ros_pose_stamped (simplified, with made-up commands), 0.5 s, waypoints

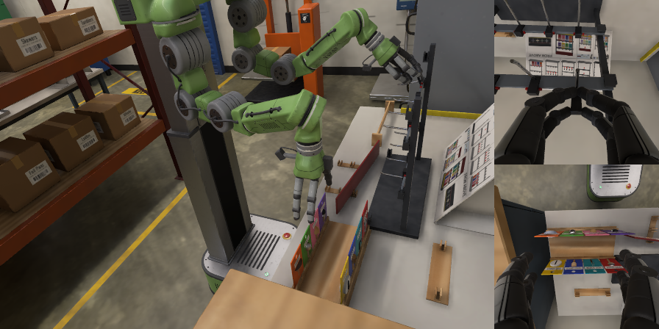R 501 -350 255, 0 0 -100, 0 100 0, 126, tips 18 -74 147, 18 74 147, -18 74 147, -18 -74 147. L 663 165 376, 74 0 -67, 0 100 0, 0, tips 19 7 144, 18 -6 143, -18 -15 146, -18 14 146. Base. Camera 761 -995 863, -47 68 -56, 87 46 -17
right_pose: {position: {x: 0.5010, y: -0.3500, z: 0.2550}, orientation: {x: 0.000, y: -1.000, z: 0.000, w: 0.001}}
right_gripper: {position: 0.1261}
right_thumb: {thumb_x: 0.0184, thumb_y: -0.0738, thumb_z: 0.1467}
right_index: {index_x: 0.0184, index_y: 0.0737, index_z: 0.1467}
right_middle: {middle_x: -0.0184, middle_y: 0.0737, middle_z: 0.1467}
right_ring: {ring_x: -0.0184, ring_y: -0.0737, ring_z: 0.1467}
left_pose: {position: {x: 0.6628, y: 0.1651, z: 0.3761}, orientation: {x: -0.001, y: 0.915, z: -0.002, w: 0.403}}
left_gripper: {position: 0.0000}
left_thumb: {thumb_x: 0.0185, thumb_y: 0.0072, thumb_z: 0.1440}
left_index: {index_x: 0.0184, index_y: -0.0058, index_z: 0.1434}
left_middle: {middle_x: -0.0184, middle_y: -0.0147, middle_z: 0.1462}
left_ring: {ring_x: -0.0184, ring_y: 0.0144, ring_z: 0.1463}
base: {forward: 0.0000, left: 0.0000, turn_left: 0.000}

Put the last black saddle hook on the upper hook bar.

right_pose: {position: {x: 0.5009, y: -0.3502, z: 0.2549}, orientation: {x: 0.000, y: -1.000, z: 0.001, w: 0.001}}
right_index: {index_x: 0.0184, index_y: 0.0736, index_z: 0.1467}
right_middle: {middle_x: -0.0184, middle_y: 0.0736, middle_z: 0.1467}
left_pose: {position: {x: 0.6633, y: 0.1651, z: 0.3637}, orientation: {x: -0.001, y: 0.922, z: -0.001, w: 0.388}}
left_gripper: {position: 0.0012}
left_thumb: {thumb_x: 0.0185, thumb_y: 0.0077, thumb_z: 0.1449}
left_index: {index_x: 0.0184, index_y: -0.0067, index_z: 0.1441}
left_middle: {middle_x: -0.0184, middle_y: -0.0062, middle_z: 0.1435}
left_ring: {ring_x: -0.0184, ring_y: 0.0069, ring_z: 0.1436}
base: {forward: -0.0001, left: -0.0001, turn_left: 0.000}
